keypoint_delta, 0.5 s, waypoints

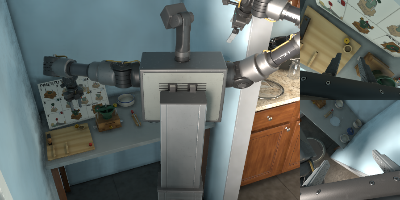R 355 487 1300, -17 83 53, 27 -48 84, 110. L -491 1040 1521, 1 100 -1, 73 0 68, 44. Base. Camera 1201, -2 55 84, 100 3 0

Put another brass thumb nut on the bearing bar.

R500500501 L479607495491500511509501495 B500500500
